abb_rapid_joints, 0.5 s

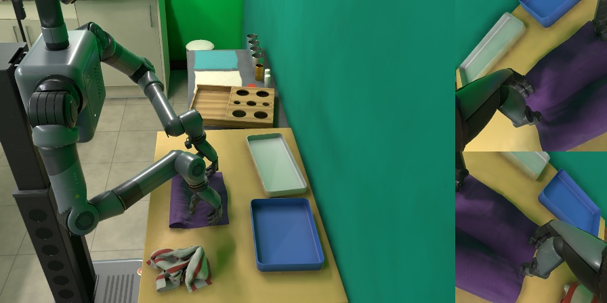R joints 0 21 -35 110 7 -85 40, 429 -133 40, -37 0 -93, 93 -2 -37, 43, tips 17 17 123, 26 76 125, 6 77 124, -15 77 121. L joints 28 43 -67 112 27 -76 71, 432 83 42, -37 1 -93, -93 2 37, 44, tips 17 -16 123, 26 -77 125, 6 -77 125, -15 -77 121. Torso joints 787. Base. Camera 425 -1170 1077, 7 80 -60, 100 -8 1
T_ROB_R: MoveAbsJ [0.1,20.6,-35.0,109.7,6.9,-85.5,39.9], vmax, fine, tool0;
T_ROB_R: g_MoveTo 43.3;
T_ROB_R: Set_thumb [17.0,16.8,123.3];
T_ROB_R: Set_index [26.2,76.3,125.2];
T_ROB_R: Set_middle [5.6,76.8,124.2];
T_ROB_R: Set_ring [-15.3,77.3,121.1];
T_ROB_L: MoveAbsJ [27.6,43.0,-66.8,111.8,27.1,-76.3,71.4], vmax, fine, tool0;
T_ROB_L: g_MoveTo 43.9;
T_ROB_L: Set_thumb [16.6,-16.4,123.4];
T_ROB_L: Set_index [26.2,-76.7,124.9];
T_ROB_L: Set_middle [5.6,-77.0,125.0];
T_ROB_L: Set_ring [-15.3,-77.0,121.2];
Set_torso [787.3];
Set_base [0.0,0.0,0.0];

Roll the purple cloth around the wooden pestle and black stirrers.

T_ROB_R: MoveAbsJ [-2.3,22.7,-36.7,110.4,-6.4,-69.5,44.0], vmax, fine, tool0;
T_ROB_R: g_MoveTo 43.8;
T_ROB_R: Set_thumb [17.0,16.5,123.2];
T_ROB_R: Set_index [26.1,76.0,125.6];
T_ROB_R: Set_middle [5.6,77.1,124.1];
T_ROB_R: Set_ring [-15.3,77.5,121.0];
T_ROB_L: MoveAbsJ [26.4,44.3,-69.2,111.1,6.8,-69.2,78.6], vmax, fine, tool0;
T_ROB_L: g_MoveTo 44.2;
T_ROB_L: Set_thumb [16.8,-15.9,124.0];
T_ROB_L: Set_index [26.6,-76.9,125.4];
T_ROB_L: Set_middle [5.6,-77.2,124.9];
T_ROB_L: Set_ring [-15.7,-77.4,121.2];
